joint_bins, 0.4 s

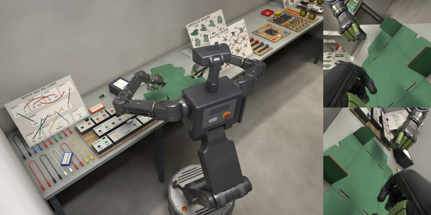R joints 67 57 -71 95 115 -55 -71, 497 -183 924, 23 19 -95, -2 98 19, 11, tips 18 29 106, 18 65 107, 6 44 74, -10 40 66, -22 39 59. L joints 74 47 -79 94 111 -50 -64, 507 99 925, 23 -19 -95, 6 98 -19, 12, tips 17 -28 106, 17 -66 108, 6 -44 74, -10 -41 66, -22 -39 60. Torso joints 407. Base. Camera -917 671 2212, 67 -27 -69, -41 -91 -3

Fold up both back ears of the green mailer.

121 95 137 54 138 113 74 31 128 128 128 128 128 128 128 129 128 128 128 128 128 128 128 118 99 139 55 144 114 69 31 128 128 128 128 128 128 128 128 128 128 128 128 128 128 128 128 128 128 128
